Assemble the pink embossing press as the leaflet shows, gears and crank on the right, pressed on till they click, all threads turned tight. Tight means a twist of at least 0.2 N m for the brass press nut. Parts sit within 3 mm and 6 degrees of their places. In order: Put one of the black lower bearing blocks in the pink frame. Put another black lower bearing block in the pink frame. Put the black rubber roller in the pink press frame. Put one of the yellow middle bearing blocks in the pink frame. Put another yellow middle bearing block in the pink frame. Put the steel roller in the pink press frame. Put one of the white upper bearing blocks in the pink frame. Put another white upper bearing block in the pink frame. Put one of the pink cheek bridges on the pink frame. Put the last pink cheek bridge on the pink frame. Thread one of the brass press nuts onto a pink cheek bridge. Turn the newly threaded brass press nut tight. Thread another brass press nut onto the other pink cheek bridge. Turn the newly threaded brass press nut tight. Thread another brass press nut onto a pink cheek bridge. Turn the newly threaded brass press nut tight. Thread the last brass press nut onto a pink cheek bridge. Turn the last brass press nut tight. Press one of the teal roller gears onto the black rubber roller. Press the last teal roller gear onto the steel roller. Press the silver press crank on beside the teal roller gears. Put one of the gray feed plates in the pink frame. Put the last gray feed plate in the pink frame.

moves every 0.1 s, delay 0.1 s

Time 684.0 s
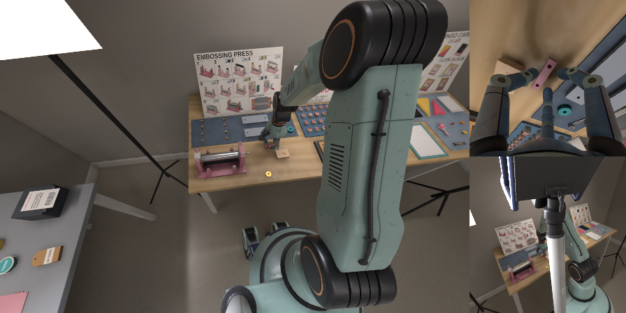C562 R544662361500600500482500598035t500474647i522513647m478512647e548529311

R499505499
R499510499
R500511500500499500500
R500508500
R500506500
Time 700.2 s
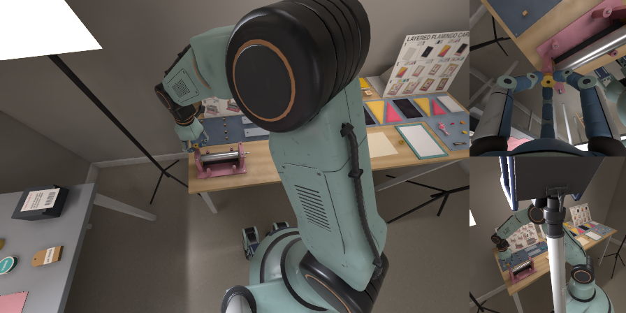C562 R461633337499600500558500418018t500484646i515509646m485508645e515522290

hold
R500502500
R500503500
R500503500
R500503500
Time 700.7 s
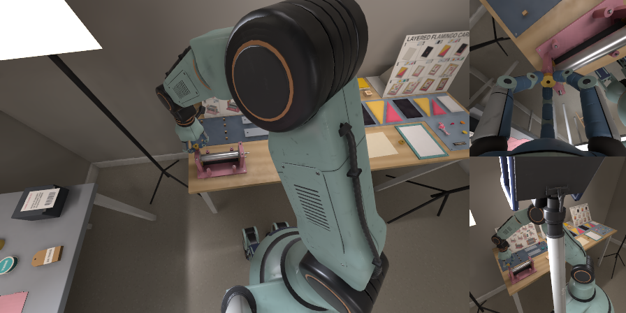C562 R461634337499600500558500418018t500484646i515509646m485508645e515523290

R500504500
R500504500
hold
R500501499
Ri485491492m514494493
hold
R500501500500501500500
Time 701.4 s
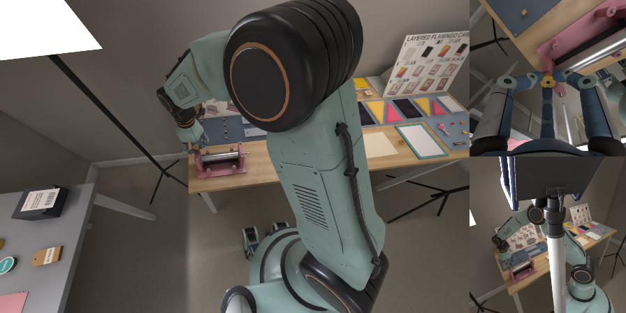C562 R461635337499600500558500419018t500484646i515509646m485508645e515523290

R500502500500507500500
R500502500500517500500
R500502500500535499500
R500502500499550499500
R501502500499558500500
